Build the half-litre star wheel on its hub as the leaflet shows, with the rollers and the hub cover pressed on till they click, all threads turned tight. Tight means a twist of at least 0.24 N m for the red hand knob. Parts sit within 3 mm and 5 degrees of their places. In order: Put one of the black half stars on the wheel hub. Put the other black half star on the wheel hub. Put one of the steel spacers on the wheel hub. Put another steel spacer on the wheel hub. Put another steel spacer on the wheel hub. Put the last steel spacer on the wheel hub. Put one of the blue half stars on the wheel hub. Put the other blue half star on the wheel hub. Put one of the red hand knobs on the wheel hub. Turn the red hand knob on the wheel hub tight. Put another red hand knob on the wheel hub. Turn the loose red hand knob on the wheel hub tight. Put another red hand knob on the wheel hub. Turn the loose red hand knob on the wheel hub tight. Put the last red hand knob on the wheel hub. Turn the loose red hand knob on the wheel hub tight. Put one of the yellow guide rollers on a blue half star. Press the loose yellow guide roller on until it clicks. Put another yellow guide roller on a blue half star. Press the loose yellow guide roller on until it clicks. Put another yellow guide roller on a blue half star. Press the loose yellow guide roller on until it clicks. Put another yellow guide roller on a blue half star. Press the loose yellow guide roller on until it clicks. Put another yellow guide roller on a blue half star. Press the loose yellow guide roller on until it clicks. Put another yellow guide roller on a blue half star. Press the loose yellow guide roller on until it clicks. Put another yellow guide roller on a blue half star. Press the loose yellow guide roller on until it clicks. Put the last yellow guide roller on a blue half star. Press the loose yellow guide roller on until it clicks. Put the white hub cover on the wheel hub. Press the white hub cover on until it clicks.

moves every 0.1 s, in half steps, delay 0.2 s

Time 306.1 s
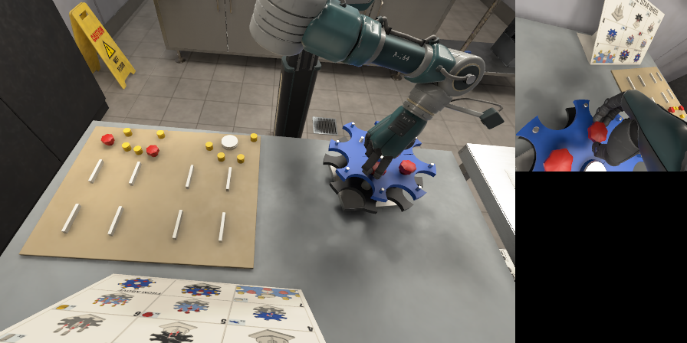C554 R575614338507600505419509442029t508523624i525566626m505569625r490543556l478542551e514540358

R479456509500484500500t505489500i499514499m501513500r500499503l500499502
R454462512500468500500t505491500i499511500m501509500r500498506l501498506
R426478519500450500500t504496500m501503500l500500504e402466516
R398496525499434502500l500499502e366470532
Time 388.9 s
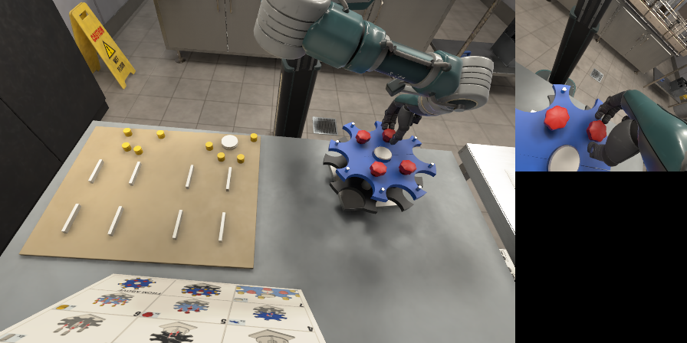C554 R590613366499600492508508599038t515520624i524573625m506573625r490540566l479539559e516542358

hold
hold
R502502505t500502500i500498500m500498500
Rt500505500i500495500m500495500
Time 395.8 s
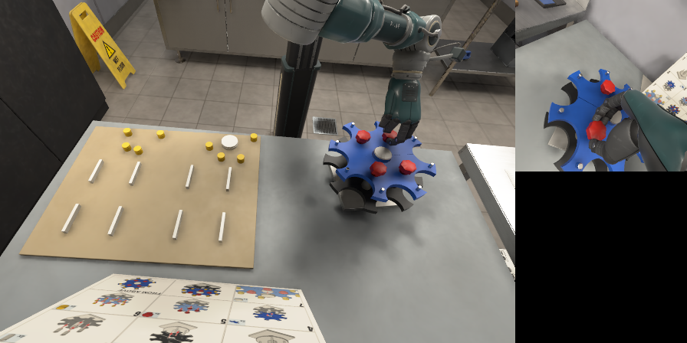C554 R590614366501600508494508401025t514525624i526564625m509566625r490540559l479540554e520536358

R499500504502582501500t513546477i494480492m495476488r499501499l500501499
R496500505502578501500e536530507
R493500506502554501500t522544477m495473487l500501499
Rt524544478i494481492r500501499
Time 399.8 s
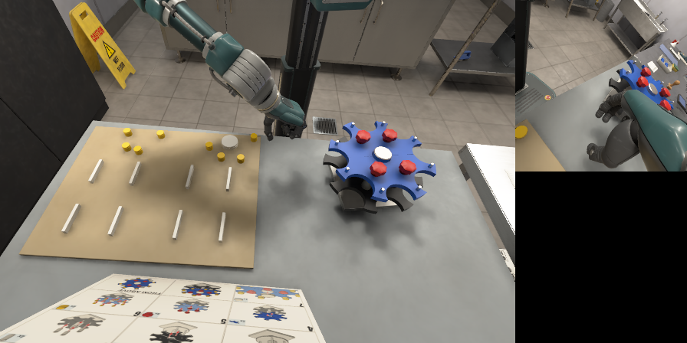C554 R519621370497600499593503536043t515518624i524576625m506576625r490540566l478539559e441536402

R422550507502410501500
R434548505501422503500
R447544503501438503500
R466538504499460502500
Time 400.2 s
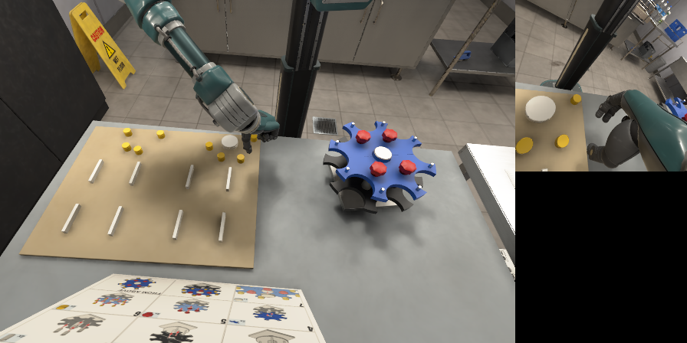C554 R502631371500600500554500584043t515518624i524576625m506576625r490540566l478539559e445540396

R481530504499478502500
R495518502
hold
hold
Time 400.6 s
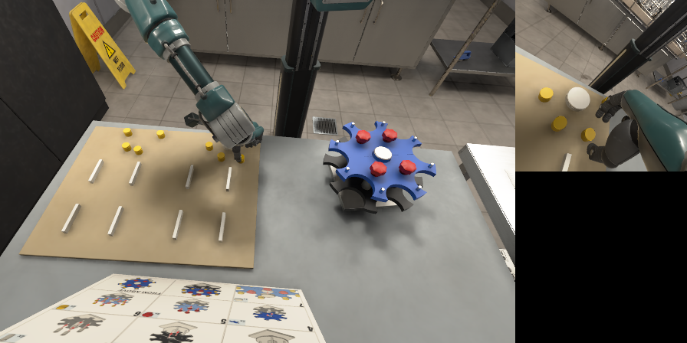C554 R494639371500600500525500597043t515518624i524576625m506576625r490540566l478539559e448543392

hold
R499510502t500504500i500496500m500495500
R498520499
R498522499t500504500i500496500
R500518500t500503500i500496500m500496500
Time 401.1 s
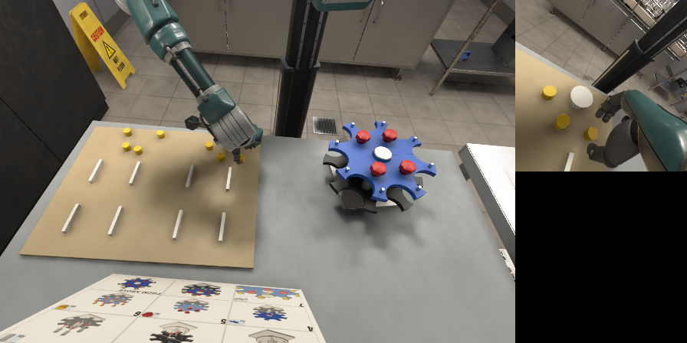C554 R493641371499600500524500597042t515518624i524575625m506575625r490540566l478539559e448543391

Rt500503500i500496500m500496500
Rt500503500i500496500m500496500
Rt500503500i500496500m500496500
Rt500503500i500496500m500496500
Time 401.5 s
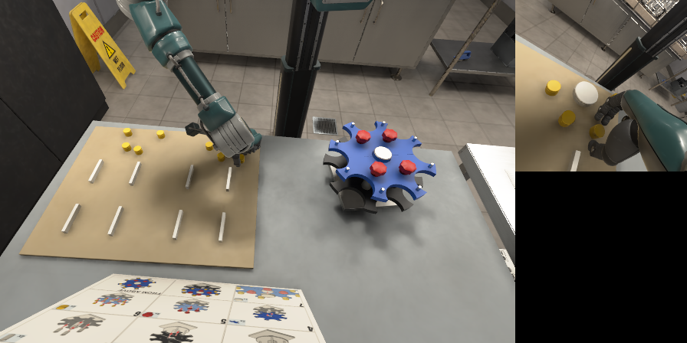C554 R493645371499600500524500597031t515523624i524570625m506569625r490540566l478539559e450545390

Rt500503500i500496500m500496500
Rt500503500i500496500m500496500
Rt500504500i500496500m500496500
Ri500496500m500495500
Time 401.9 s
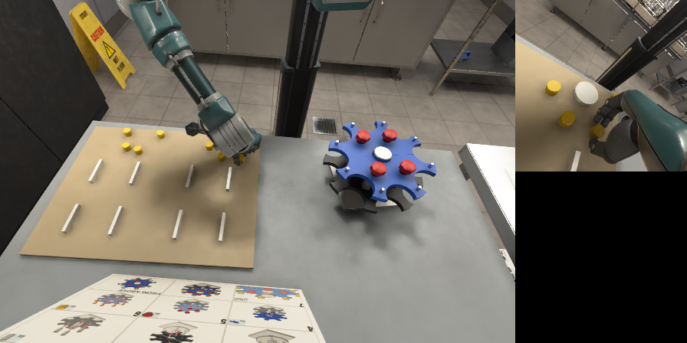C554 R493645371499600500524500597023t515526624i524565625m506564625r490540566l478539559e449545390

R502486501t500504500i500496500m500495500e497490503
R506470500t500499500i500496500m500501500e497484501
R526452499500498500500i500495500
R553440497t500504499i500499500m500497499
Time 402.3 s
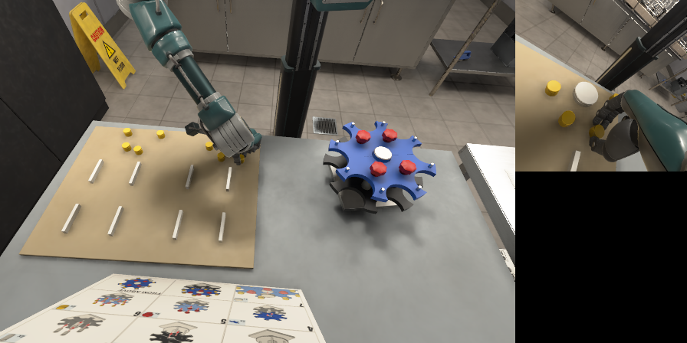C554 R493644371499600500524500597017t515528624i524560625m506560626r490540566l478539559e449544390

R583432489500496500500t501511498i499498499m500494498r500501499l501500499
R604430486500496500500r500500497l501500497
R615430484500496500500t500510498i499496498m499494498e549478446
R617432485500496500500i499495498r500500497e559474441
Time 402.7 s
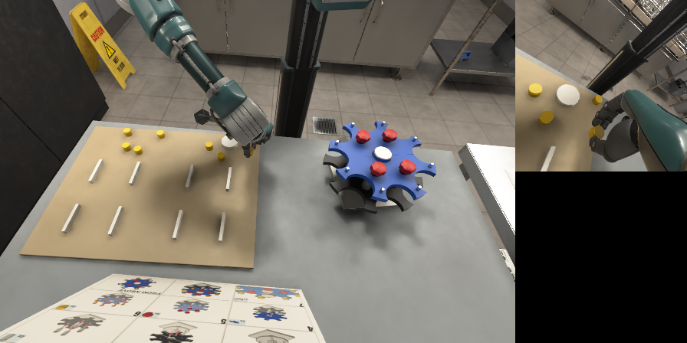C554 R502633369499600500523500597015t515529624i524558625m507560625r490540566l479539559e451541388

R617434485500496500500t500510497m499493497r500500497l500500498e565476442
R616436487500496500500l501501498e570480446
R616438487500496500500r500500497l501501498e578482447
R613444485500494500500m500494498r500500497l500501498e581480452
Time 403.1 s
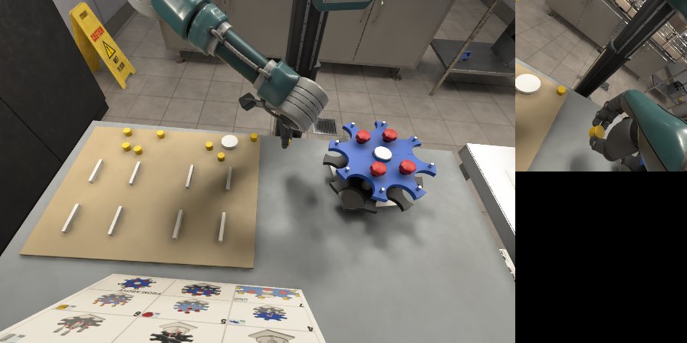C554 R526619365499600500519500598014t515530624i523558625m506559626r490540562l479539556e463536376

R599456489e575486460
R578474492r500501498l500500498e558494473
R549496495499498497500
R524514499
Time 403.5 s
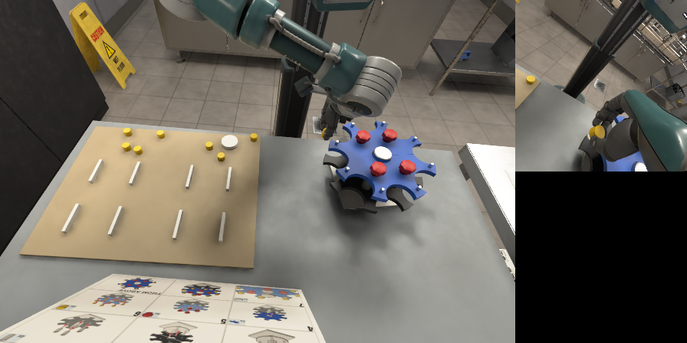C554 R549608362499600500516500599014t515530624i523558625m506559626r491540559l479540553e480532366

Ri499496499r499501499l500501499
hold
R501500503
Rr500501499
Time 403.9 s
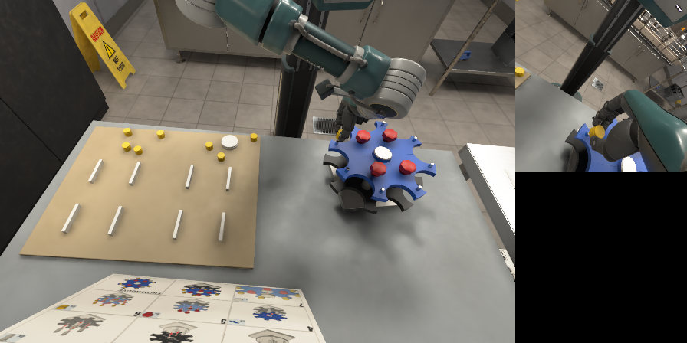C554 R555608361500600500515500599014t515530624i523558625m506559626r490541557l479541552e486533363

hold
R500506504
R500514506
R500516506
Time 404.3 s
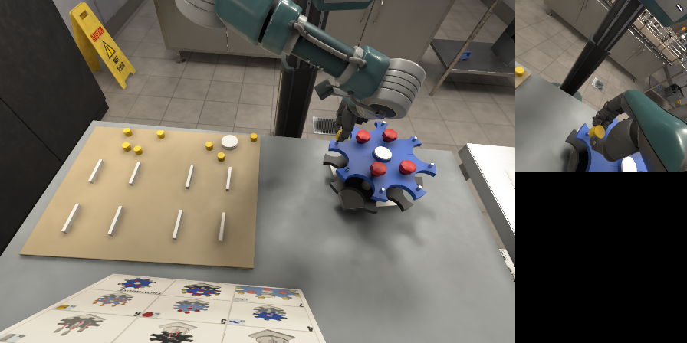C554 R555608361500600500515500599014t515530624i523558625m506559626r490542556l478541551e485533363

R500512504
R501510503
R503510503
R503510503t499510498m500493497r500501499
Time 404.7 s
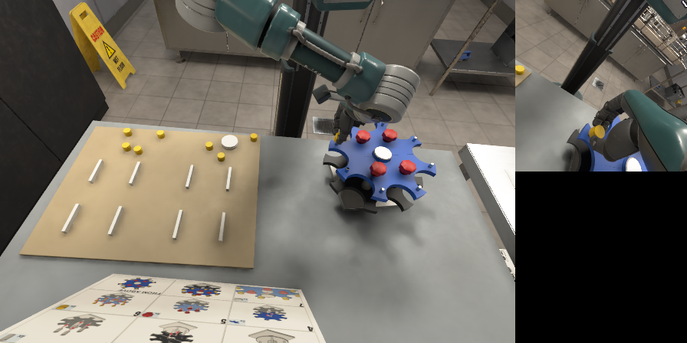C554 R555611362500600500515500599014t515530624i523558625m506559626r490542556l478541551e485535363

R501510503
R501512503
R501512503
R501510503
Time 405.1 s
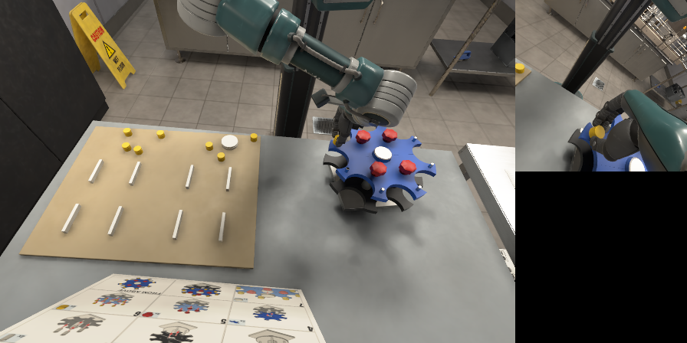C554 R555614362500600500515500599014t514529625i523557625m506559626r490543556l478541551e486537363

R504506501i500497499
R504504501t500511497
Rt500513496m500493497
Rt500514496i499496499m500492497
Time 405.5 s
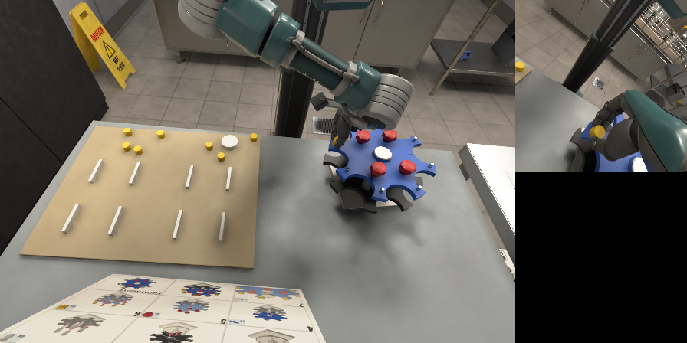C554 R555615362500600500515500599014t515529625i523557625m506559625r490543556l478541551e486537363

hold
Rt500510497i499497498m499494497
Rt500503499i500499499m500498499
R501502503t500499500i500501500m500501500
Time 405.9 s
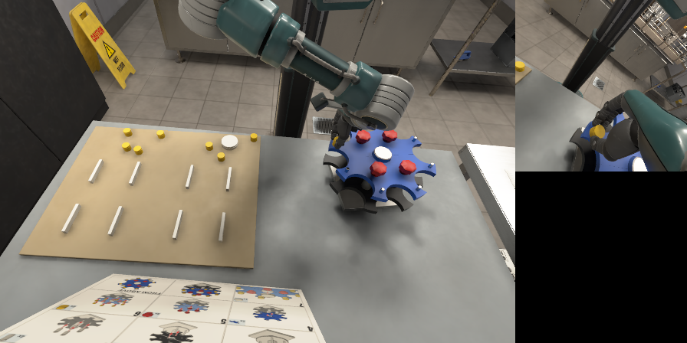C554 R555615362500600500515500599013t515530624i523557625m507559625r490543556l478541551e486537363

R501500503t500499500
R501498503t500498500i500502500m500502500e503494499
R501486503t500498500i500503500m500502500e501486498
R502474505503500499500t500495500i500508500m500508500r500499501l500499501
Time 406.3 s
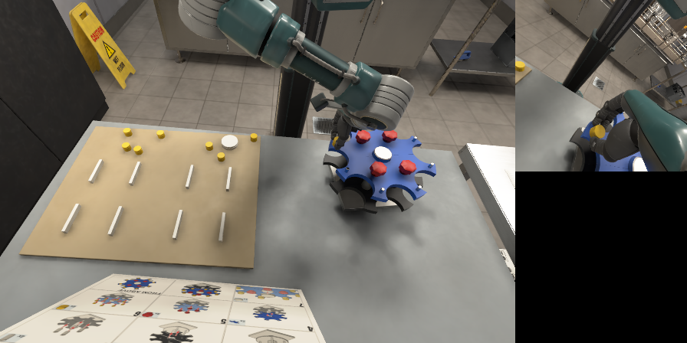C554 R555615362500600500515500599017t515528624i524559625m507561625r490543556l478541551e486537363

R503470510505500498500t500495500i500510500m500509500r500499502l501498503
R503472514511500500500t500497500r500498506l500498505
R505482521517500500500t500499500m500503500r500499504
R508494524520500497500t500501500
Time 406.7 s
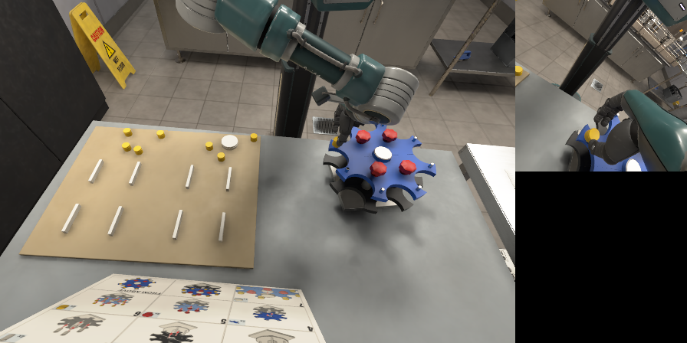C554 R555610363501600504515496599031t515523624i524569625m507570625r490541558l479539554e485535363

R505506519514500497500r500500502l501500502
R503514510
R501520503r500500502l501500502
R502524501r500500502l500500502
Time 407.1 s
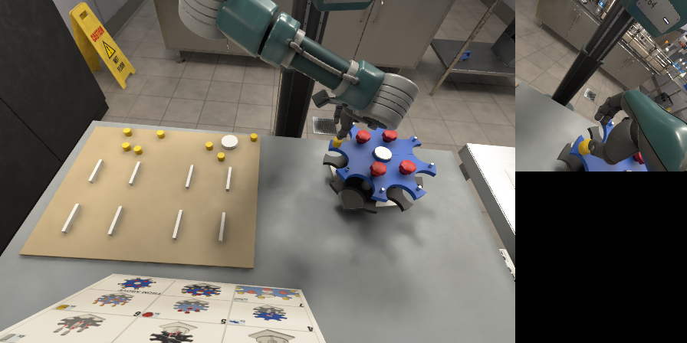C554 R556610366502599513515486598032t515523624i524570625m507570625r490541562l479539557e486537363

R501534503r500500502
R500540504502500501500t499497501r500500502l500500502e510516497
R500540506t498496502r500500502
Rt498494502
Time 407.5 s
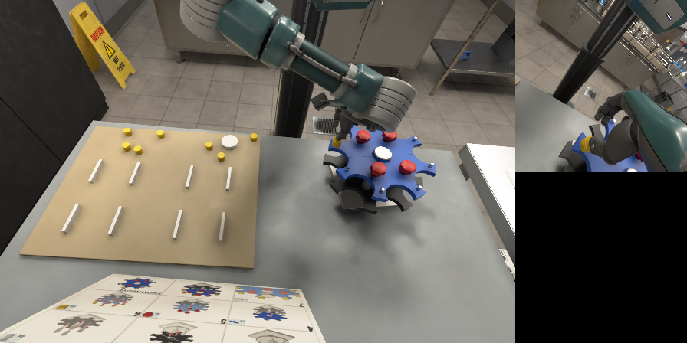C554 R556612366502599512515488598027t517528623i524570625m507570625r490541564l479539559e486539363

Rt497492503r500499501
Rt496490503
R498534512t496484503i500505500m500504500
R498522512t495480503i500506500m500506500
R498506512t495478503
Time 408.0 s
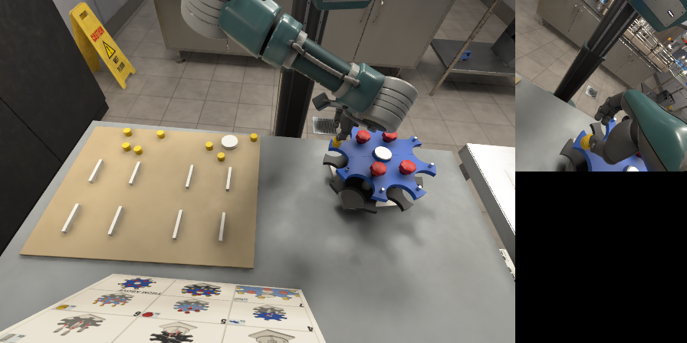C554 R556612365502599511515489598026t517529622i524570625m507570625r490540566l479539560e487538362

R492486510t495478503
R484472509503498499500t496479502
R462482520500494500500t499491500
R441506537497492501500t502507499e449490521
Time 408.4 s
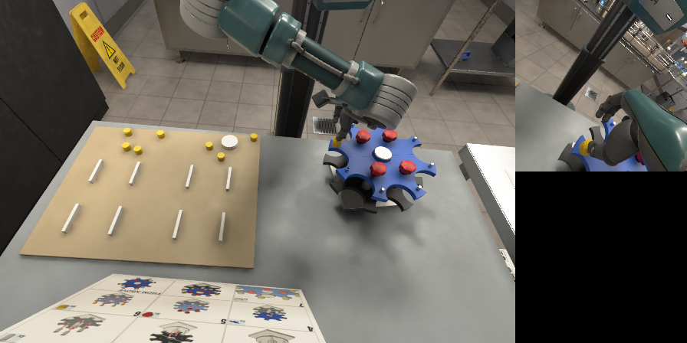C554 R556610367501599512515488598046t514515625i524576625m507576625r490540566l479539560e486538363

R412534550496488500500t503512499e434496532
R397550555493486502500
R388560558491484501500
R388564558491484501500
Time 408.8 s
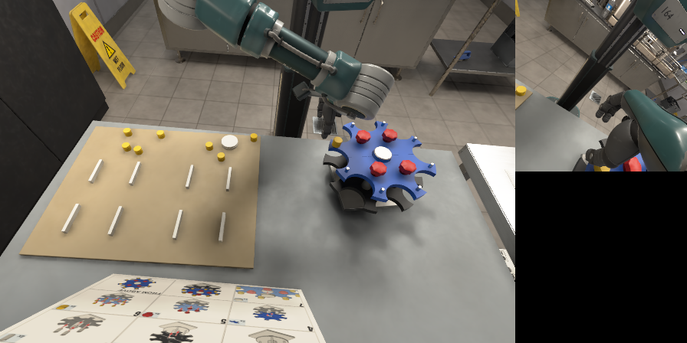C554 R544611372501599510510490599049t514512625i524576625m507576625r490540566l479539560e476536368

R390566556491484501500
R392568557493484502500t500501500e433514564
R403568551493486502500e445514558
R421564543494488500500e456520554
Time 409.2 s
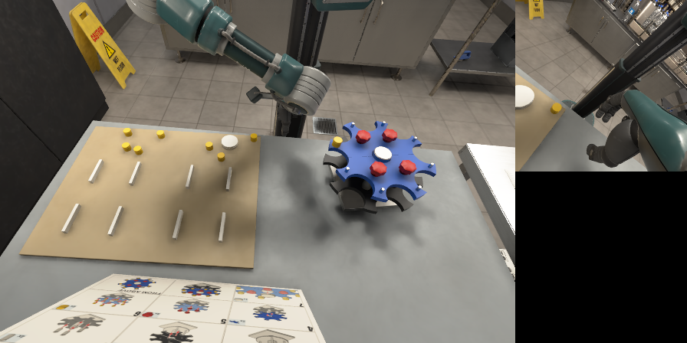C554 R520624384500600504498496600044t515517624i524576625m507576625r490540566l479539560e458540380

R451552526496492500500e470528540
R478538513
R496522505
hold
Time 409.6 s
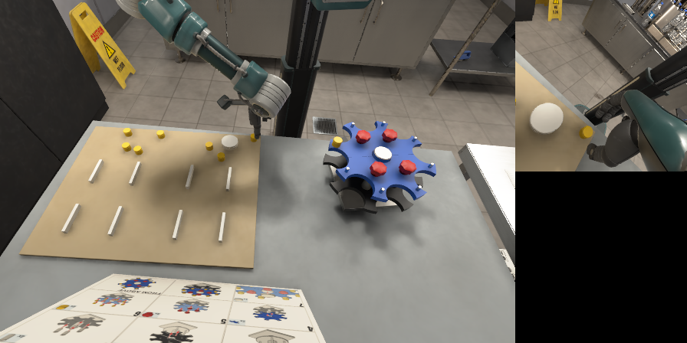C554 R503637392500600500490500599044t515517625i524576625m507576625r490540566l479539560e449543391

hold
hold
R501510503t500503500i500498500m500497500
R502520501t500505500i500496501m500495500
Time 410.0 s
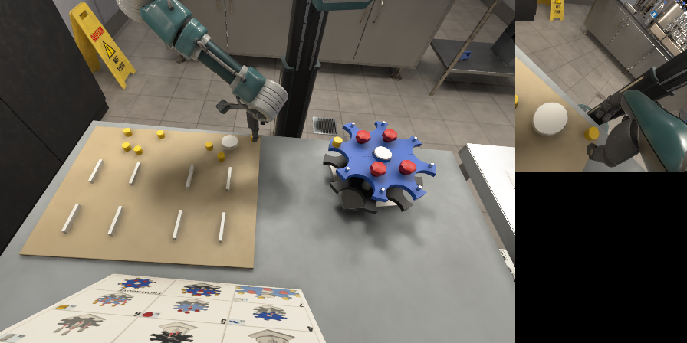C554 R503640393500600500490500599044t515517625i524576625m507576625r490540566l479539560e449545391

R504524501t500505500m500495500
R504520501t500505500i500496500m500495500
R501512503t500504500i500494500m500495500
Rt500505500i500494500m500495500
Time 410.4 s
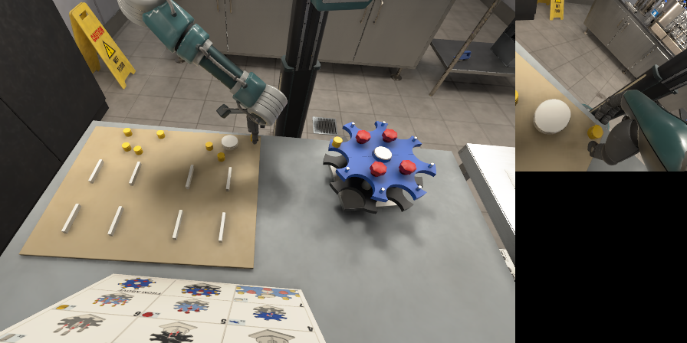C554 R503644393500600500490500599035t515522625i524572626m507571625r490540566l479539560e450547390

Rt500505500i500495500m500495500
Rt500505500i500494500m500495500
Rt500505500i500494500m500495500
Rt500505500i500494500m500495500
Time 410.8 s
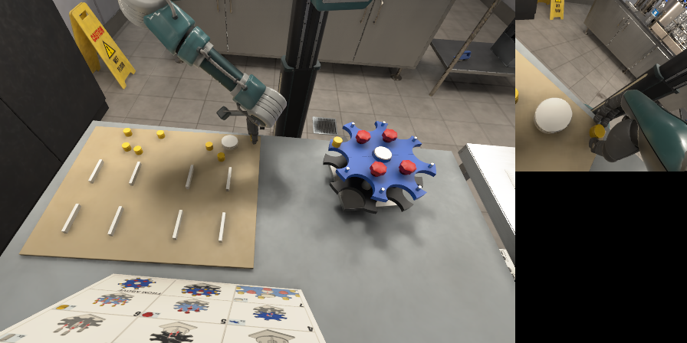C554 R503645393500600500490500599023t515528625i524566626m507565625r490540566l479539560e450547389

Rt500501500i500494500m500499500
R502496501i500493500
R504484501t500507498i499497499m500497499r500500499l500500499
R508470501t501514496i499496498m499494498r500500497l500500497
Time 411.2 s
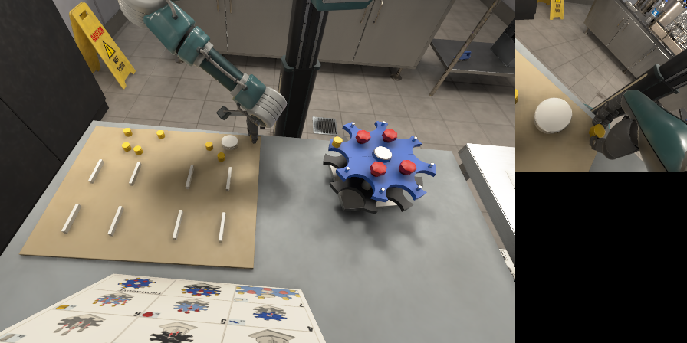C554 R503645393500600500490500599016t515529625i524559626m507562626r490540566l479539560e450547389

R529452498500506500500t502512497i499498498m499496498l501500497
R555440491500514500500i499496498m500495498r500500497
R586434484500522500500t501510497i499495498r500500497l501501497e526484467
R609432478500528500500e542486452
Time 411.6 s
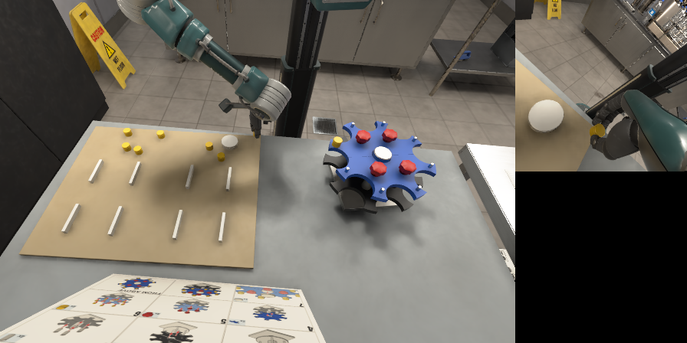C554 R506637392500600500492500600014t515532624i524559626m506562625r490540563l479539557e450546390

R623432476500532500500t501512497i499494498m499494498r500500497l500500498e551482445
R624434477500534500500t501513496m499493497r500500497l500500498
R624436477500534500500t501514496i498493498m499492497l500500498
R624438477501534498500r500501498l500501498e566484450
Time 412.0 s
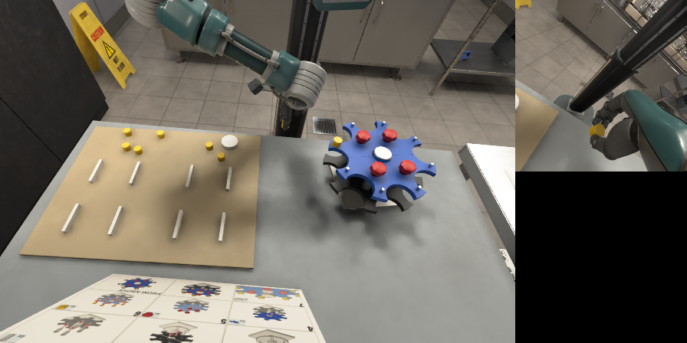C554 R529624387499600500513500599013t515532624i524559625m506561625r491540560l479540555e458542381

R623440476499534497500l500501498
R619446475498532499500i499492497r499501498
R604458480500528500500
R583474485501522498500e551488474
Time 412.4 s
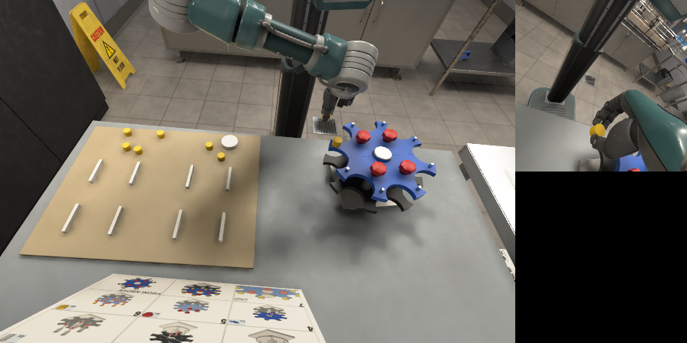C554 R557610381499600500538500592013t515532624i523559626m506561625r490541557l479541552e476538368

R553496490499514497500r500502499l500501499e534494485
R527512497498508499500t501513496i499494498m500494497e516506493
R510514502t501510497i499495498m501495498
hold
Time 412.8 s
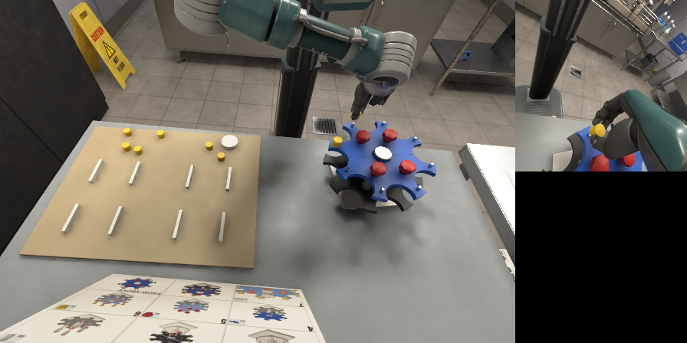C554 R569607378499600500548500588013t515532624i524559625m506561625r490542556l478541551e483537364

hold
hold
R502506501
R502512501501500498500
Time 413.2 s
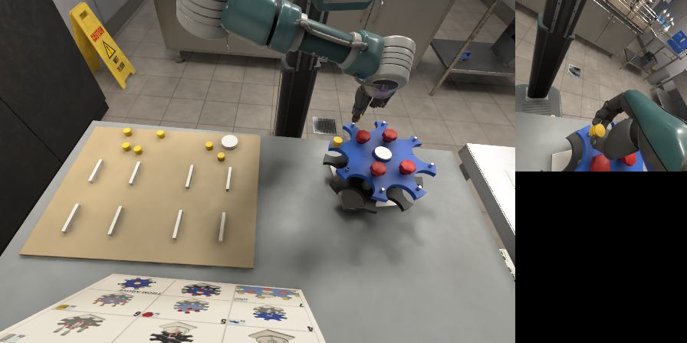C554 R569608378499600500549500587013t515531624i524559625m507561625r490543556l478542551e484538364

R502514501
R501512503
R501510503
R501510503
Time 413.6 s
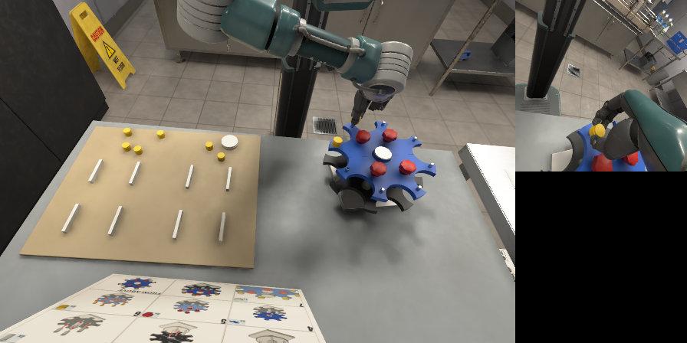C554 R569611378500600501549499587013t515531624i524559625m507561625r490543556l478542551e484539364

R501510503
R501512503
R501514503
R502512501t502512497
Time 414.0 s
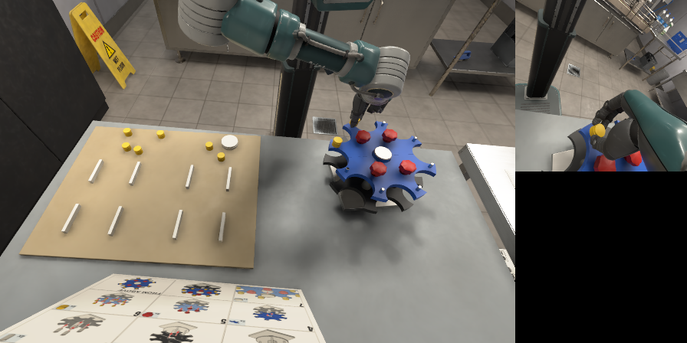C554 R569613378500600501549499587013t515532624i524559625m507561625r490543556l478542551e484541364

R502510501
R501508503
R501504503t501509497
hold
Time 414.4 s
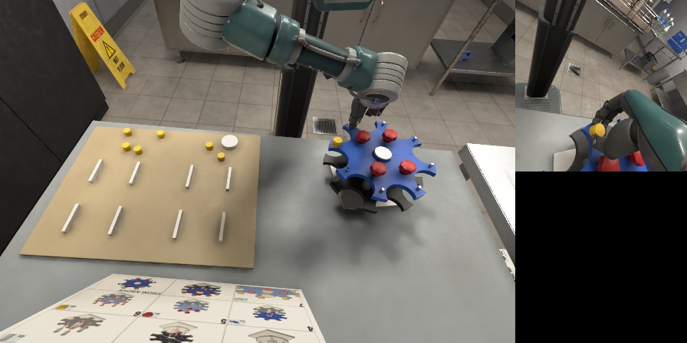C554 R569615378500600501549499587013t515532624i524559625m507561625r490543556l478542551e485542364

Rt501512496i498493498m499493497
Rt501514496
Rt501511497i499494498m500494498
Rt500503499i500498499m500498499
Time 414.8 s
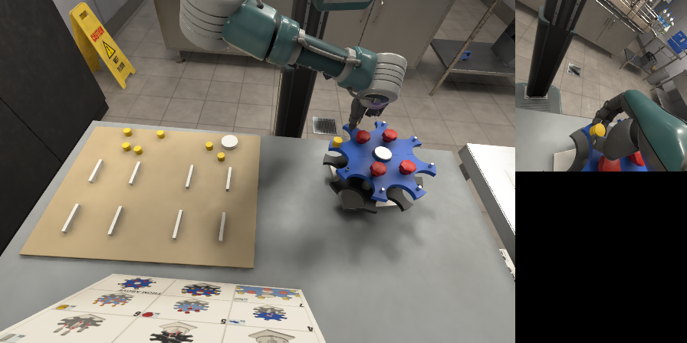C554 R569615378500600501549499587013t515532624i524559625m506561625r490543556l478542551e485542364

R502500501t500499500i500501500m501501500
Rt500499500i500502500m500502500
R501496503t500498500i500502500m500502500
R501486503t500498500i500502500m500502500
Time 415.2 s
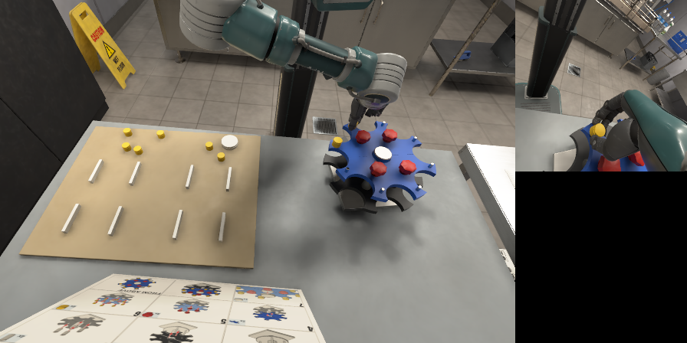C554 R569615378500600501549499587016t515530624i524561625m507563625r490543556l478542551e485542364

R502474505t500494500i500507500m500506500r500499502l500499501e496482500
R505468510503500497500t500494500i500508500m500506500r500497503e493484502
R509472516508500495500t500496500r500498506l500499504
R513482522516500493500r500499504l501499503
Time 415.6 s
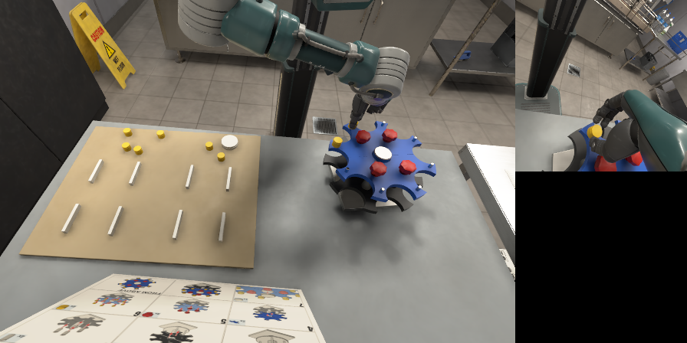C554 R569612378501600501549499587024t515526624i524565625m507567625r490542557l478541551e484541364

R516494525518500492500r500500503l501499506
R512508520514500492500r500500502
R505514510r500500502l500500503
R500520504r500500502l500500502
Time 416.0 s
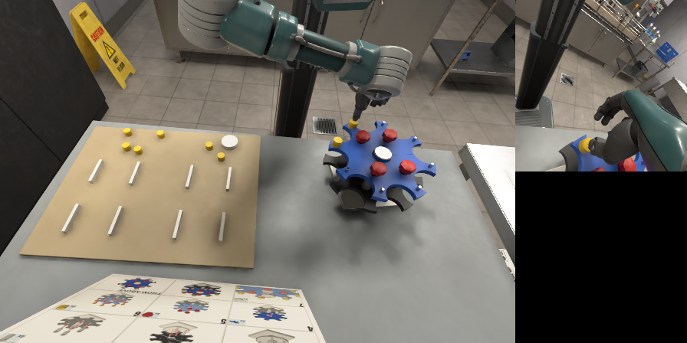C554 R572609382506599511549488586031t515524624i524570625m507570625r490540562l479539556e484542364

R501524503r500500502
R501532503r500500502
R503538503t499498501r500500502
R502538507
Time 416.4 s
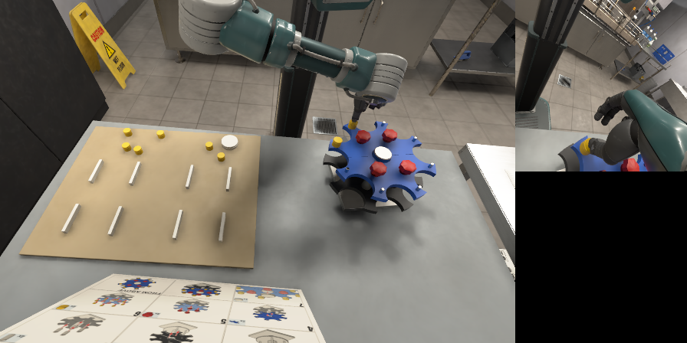C554 R572611383507599511549487586029t516526623i524570625m507570625r490540565l478539559e484545364

Rt498495503
Rt497494503
Rt496492503
R500534511t496487503i499504500m500504500
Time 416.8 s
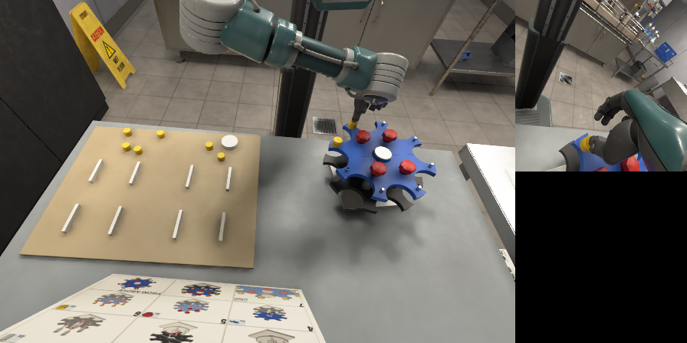C554 R572611382506599510549488586026t517528622i524570625m507570625r490540566l479539559e484545364

R501522509t495483503i499506500m500507500e499510502
R501508509t495481503m500506500
R495488507505498498500t496480502i500503500
R482472502503496499500t496481501
R454474502501494498500t498491500
